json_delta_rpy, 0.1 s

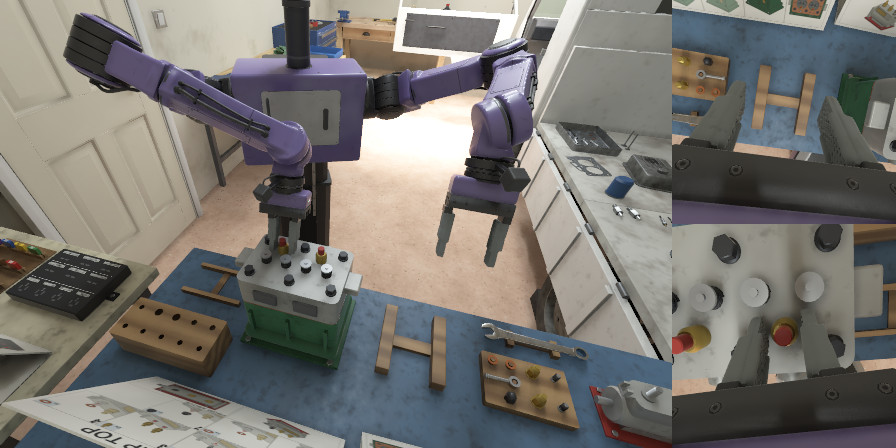R 444 -69 231, 35 -13 -93, -35 -94 1, 32. L 608 234 339, 42 -19 -89, -41 -91 0, 68. Base. Camera 928 -45 701, -75 14 -65, 15 99 3

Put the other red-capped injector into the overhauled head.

{"right": {"position": {"x": 0.0, "y": 0.0, "z": 4.3}}}
